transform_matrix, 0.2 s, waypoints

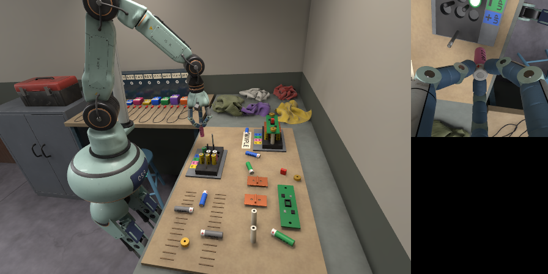R 329 144 1013, 1 2 -100, -95 32 0, 13, tips 0 -14 146, 13 7 146, -13 8 146. Base. Camera 570 -714 1455, -22 84 -50, 97 20 -9
matrix: -0.317 -0.948 0.006 0.329 -0.948 0.317 0.016 0.144 -0.017 -0.001 -1.000 1.013; gripper: 0.013; thumb: 0.000 -0.014 0.146; index: 0.013 0.007 0.146; middle: -0.013 0.008 0.146
base: 0.000 0.000 0.000

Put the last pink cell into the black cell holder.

matrix: -0.194 -0.981 0.003 0.341 -0.981 0.194 0.008 0.087 -0.008 -0.002 -1.000 1.015; gripper: 0.000; thumb: 0.000 -0.006 0.143; index: 0.002 0.001 0.140; middle: -0.002 0.001 0.140
